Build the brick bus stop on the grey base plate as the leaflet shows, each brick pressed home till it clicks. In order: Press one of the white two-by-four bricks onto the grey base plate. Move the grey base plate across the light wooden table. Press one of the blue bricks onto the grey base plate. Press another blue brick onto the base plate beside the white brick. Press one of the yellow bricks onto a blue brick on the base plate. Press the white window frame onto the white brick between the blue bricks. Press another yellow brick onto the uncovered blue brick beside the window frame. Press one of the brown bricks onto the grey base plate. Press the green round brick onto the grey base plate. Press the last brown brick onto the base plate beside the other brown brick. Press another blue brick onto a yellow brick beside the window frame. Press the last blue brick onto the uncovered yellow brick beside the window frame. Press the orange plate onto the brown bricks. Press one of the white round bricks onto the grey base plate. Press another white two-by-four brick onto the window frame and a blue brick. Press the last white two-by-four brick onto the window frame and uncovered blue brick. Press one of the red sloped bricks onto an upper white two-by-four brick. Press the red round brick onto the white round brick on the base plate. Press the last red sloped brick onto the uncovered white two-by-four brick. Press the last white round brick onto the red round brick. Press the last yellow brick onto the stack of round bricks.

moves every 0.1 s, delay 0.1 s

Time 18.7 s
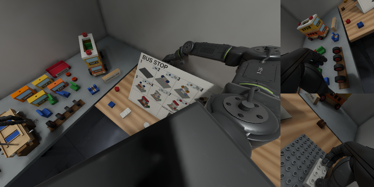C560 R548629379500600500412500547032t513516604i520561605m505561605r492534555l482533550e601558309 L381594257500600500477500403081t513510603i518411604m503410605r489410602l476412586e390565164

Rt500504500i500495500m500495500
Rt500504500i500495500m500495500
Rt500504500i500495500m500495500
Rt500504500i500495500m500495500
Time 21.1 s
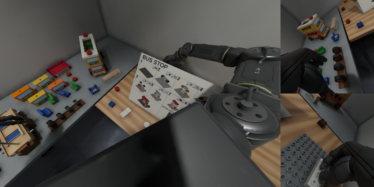C560 R548631380500600502412499548002t512532604i520546605m505547605r492534556l482533550e600559311 L381594257501600500477500403081t513510603i518411604m503410605r489410602l476412586e390565165

R501480499499500500500
R500480499
hold
Ri499499500
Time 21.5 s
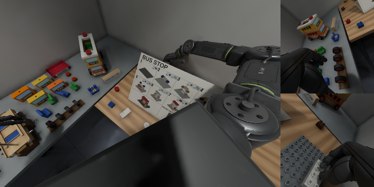C560 R548627379500600500412500548003t513531604i521548606m506547606r492534556l482533550e601557308 L381594257500600500477500403081t513510603i518411604m503410605r489410602l476412586e390565164

hold
hold
hold
R501508499
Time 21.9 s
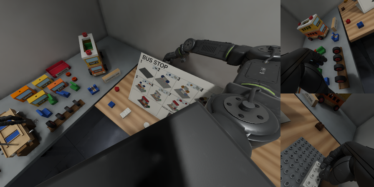C560 R548625379500600500412500548003t513531604i520547606m506547606r492534556l482533550e601557308 L381594257500600500477500403081t513510603i518411604m503410605r489410602l476412586e390565164

R501517499e496503504
R501522499e495503505
R501521499
R501517499
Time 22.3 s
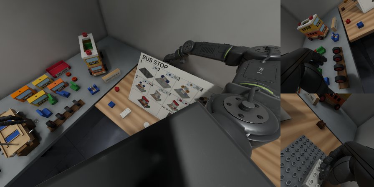C560 R548629379500600500412500547003t513531604i520547606m506547606r492534556l482533550e600558309 L381594257500600500477500403081t513510603i518411604m503410605r489410602l476412586e390565164

R501516498
Ri501502500
R502514499m500501501
R502504499m499502501
